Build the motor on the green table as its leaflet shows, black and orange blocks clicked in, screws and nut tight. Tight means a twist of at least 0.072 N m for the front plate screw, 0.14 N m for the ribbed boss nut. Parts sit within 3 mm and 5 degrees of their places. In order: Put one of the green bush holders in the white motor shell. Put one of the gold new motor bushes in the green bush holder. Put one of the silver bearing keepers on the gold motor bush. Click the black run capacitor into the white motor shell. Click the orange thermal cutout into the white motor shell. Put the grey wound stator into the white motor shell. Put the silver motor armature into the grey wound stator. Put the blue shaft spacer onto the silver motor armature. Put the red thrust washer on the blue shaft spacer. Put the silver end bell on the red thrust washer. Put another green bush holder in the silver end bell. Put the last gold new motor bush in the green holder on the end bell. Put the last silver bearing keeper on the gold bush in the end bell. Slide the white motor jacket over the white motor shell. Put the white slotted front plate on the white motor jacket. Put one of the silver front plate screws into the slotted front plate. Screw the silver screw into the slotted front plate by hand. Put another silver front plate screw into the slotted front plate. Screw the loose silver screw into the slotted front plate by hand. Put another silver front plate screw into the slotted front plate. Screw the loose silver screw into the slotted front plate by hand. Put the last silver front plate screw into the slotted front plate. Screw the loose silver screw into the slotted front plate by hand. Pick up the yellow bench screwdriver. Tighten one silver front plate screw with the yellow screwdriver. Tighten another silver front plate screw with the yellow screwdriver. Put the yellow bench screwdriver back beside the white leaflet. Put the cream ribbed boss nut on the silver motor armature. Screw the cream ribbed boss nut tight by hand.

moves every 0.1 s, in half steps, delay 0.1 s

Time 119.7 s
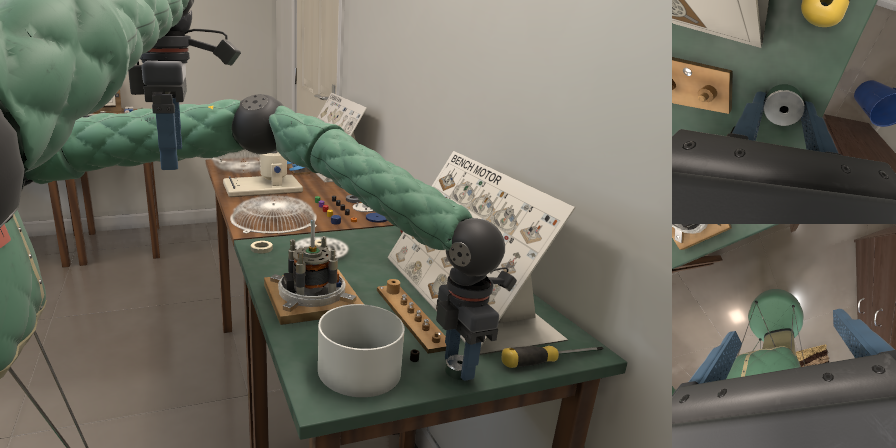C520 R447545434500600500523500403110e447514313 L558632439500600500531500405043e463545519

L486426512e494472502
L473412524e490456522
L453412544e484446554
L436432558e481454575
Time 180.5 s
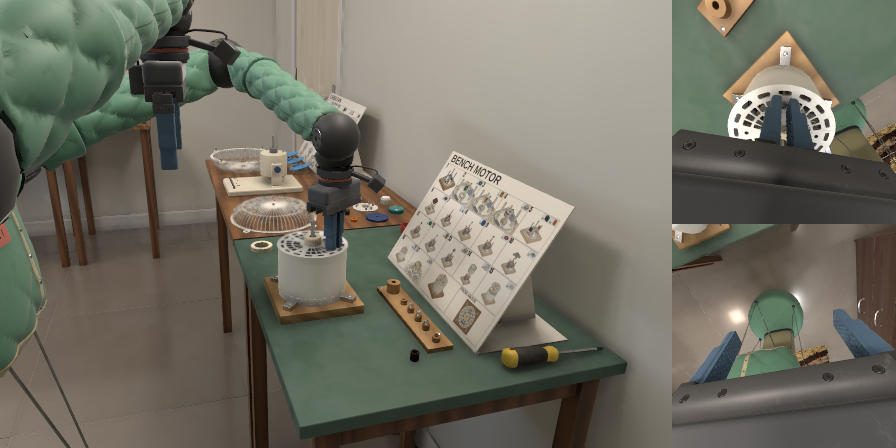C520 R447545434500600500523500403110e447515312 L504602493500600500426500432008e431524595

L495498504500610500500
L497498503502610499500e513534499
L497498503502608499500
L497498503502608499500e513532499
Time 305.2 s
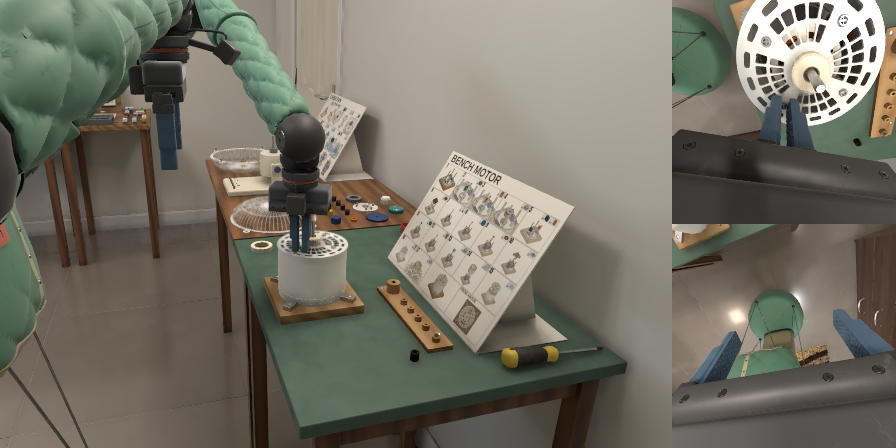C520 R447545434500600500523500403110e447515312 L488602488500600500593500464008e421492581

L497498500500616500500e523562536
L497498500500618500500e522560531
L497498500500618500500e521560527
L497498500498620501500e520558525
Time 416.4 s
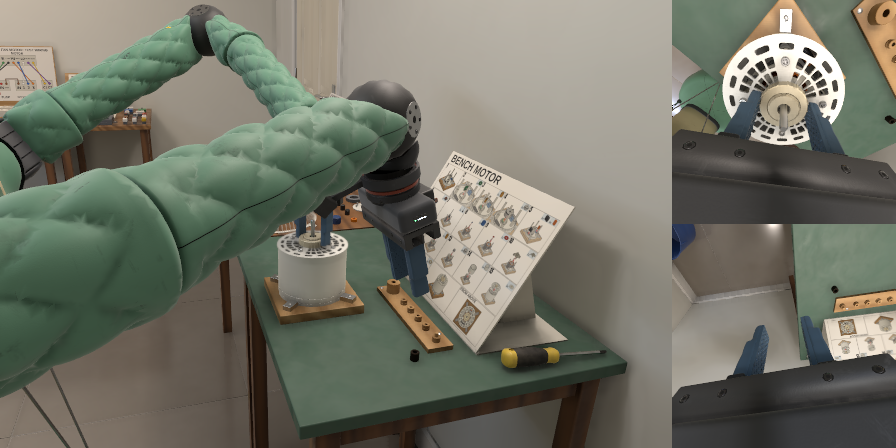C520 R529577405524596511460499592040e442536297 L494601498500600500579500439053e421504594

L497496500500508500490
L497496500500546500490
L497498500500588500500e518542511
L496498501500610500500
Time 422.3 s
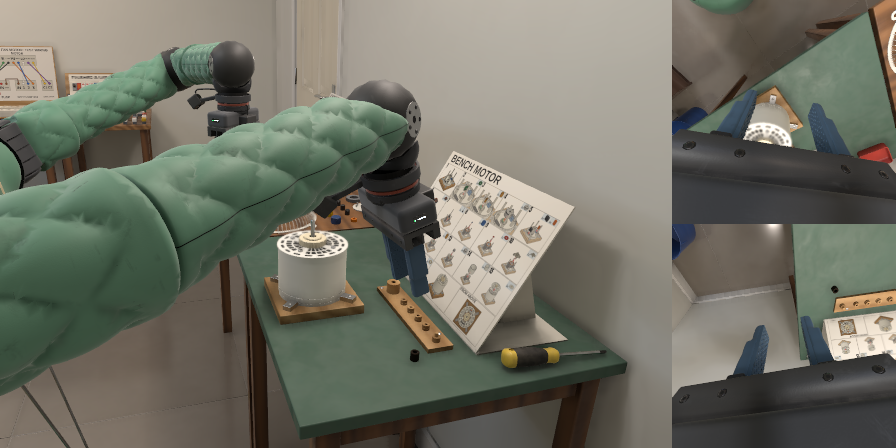C520 R529577405524596511460499592040e442536297 L452574522500600500547500588062e390531631

done
